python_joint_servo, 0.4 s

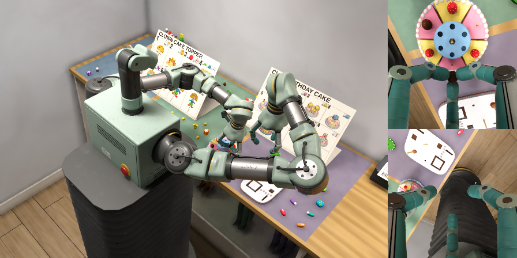R joints 131 67 -98 124 -109 133 8, 331 -330 1111, 0 0 -100, -100 -5 -1, 53, tips 0 -35 147, 30 17 147, -30 18 146. L joints 84 -10 -93 83 -138 119 67, 422 -120 868, 5 15 -99, 97 23 8, 12, tips 0 14 132, 12 -7 132, -12 -6 132. Torso joints 330. Base. Camera -523 -760 2018, 54 49 -68, 70 -71 4
right.servo_j([2.279, 1.175, -1.704, 2.169, -1.910, 2.326, 0.138])
right.gripper.move(0.053)
right.move_thumb(0.000, -0.035, 0.147)
right.move_index(0.030, 0.017, 0.147)
right.move_middle(-0.030, 0.018, 0.146)
left.servo_j([1.468, -0.169, -1.615, 1.454, -2.414, 2.079, 1.164])
left.gripper.move(0.012)
left.move_thumb(0.000, 0.014, 0.132)
left.move_index(0.012, -0.007, 0.132)
left.move_middle(-0.012, -0.006, 0.132)
torso.move(0.330)
base.move(0.000, 0.000, 0.000)

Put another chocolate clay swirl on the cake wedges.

left.servo_j([1.414, -0.175, -1.643, 1.433, -2.442, 2.035, 1.180])
left.gripper.move(0.000)
left.move_thumb(0.000, 0.013, 0.131)
left.move_index(0.010, -0.006, 0.130)
left.move_middle(-0.009, -0.006, 0.130)
